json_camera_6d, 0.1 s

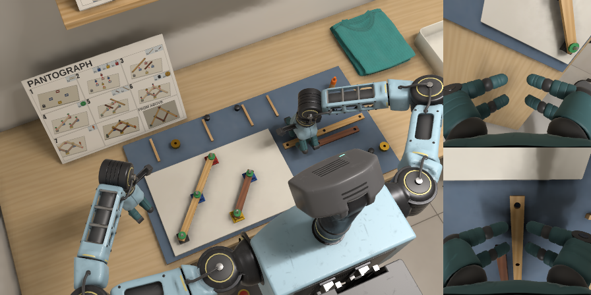R 247 -24 1567, 1 44 90, -39 -82 41, 23, tips 19 -19 109, 19 20 109, -19 19 109, -19 -19 109. L -243 159 1354, 1 43 90, 73 62 -31, 24, tips 19 20 109, 19 -20 109, -19 -20 109, -19 20 109. Base. Camera 2242, -1 -44 -90
{"right": {"position": [0.247, -0.024, 1.567], "rotation": [-0.920, 0.358, -0.161, -0.392, -0.824, 0.409], "gripper": 0.023, "thumb": [0.019, -0.019, 0.109], "index": [0.019, 0.020, 0.109], "middle": [-0.019, 0.019, 0.109], "ring": [-0.019, -0.019, 0.109]}, "left": {"position": [-0.243, 0.159, 1.354], "rotation": [0.687, -0.657, 0.309, 0.726, 0.616, -0.305], "gripper": 0.024, "thumb": [0.019, 0.020, 0.109], "index": [0.019, -0.020, 0.109], "middle": [-0.019, -0.020, 0.109], "ring": [-0.019, 0.020, 0.109]}, "base": [0.000, 0.000, 0.000]}

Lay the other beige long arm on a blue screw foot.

{"right": {"position": [0.247, -0.019, 1.577], "rotation": [-0.920, 0.357, -0.163, -0.392, -0.825, 0.408], "gripper": 0.023, "thumb": [0.019, -0.019, 0.109], "index": [0.019, 0.019, 0.109], "middle": [-0.019, 0.019, 0.109], "ring": [-0.019, -0.019, 0.108]}, "left": {"position": [-0.243, 0.159, 1.354], "rotation": [0.687, -0.657, 0.309, 0.726, 0.616, -0.305], "gripper": 0.024, "thumb": [0.019, 0.020, 0.109], "index": [0.019, -0.020, 0.109], "middle": [-0.019, -0.020, 0.109], "ring": [-0.019, 0.019, 0.108]}, "base": [0.000, 0.000, 0.000]}
